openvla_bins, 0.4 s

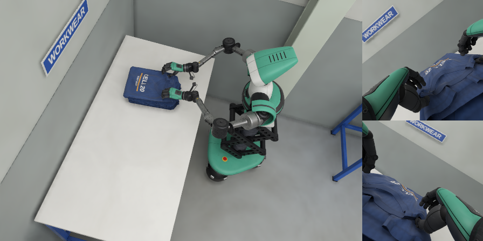R -113 -336 2199, -75 40 53, -66 -41 -63, 33, tips 14 23 125, 21 70 126, 4 70 125, -13 71 122, -28 73 110. L -100 -176 2094, -62 22 76, 75 47 47, 27, tips 15 -27 124, 21 -69 125, 4 -69 125, -12 -70 121, -28 -72 110. Base. Camera 2623, 12 -52 -85

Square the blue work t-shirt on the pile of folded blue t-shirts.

128 128 128 128 128 128 85 128 128 128 128 128 128 128 128 128 128 128 128 128 128 128 115 130 133 128 128 128 70 129 125 128 128 129 128 128 129 128 128 130 128 129 131 128 128 128 128
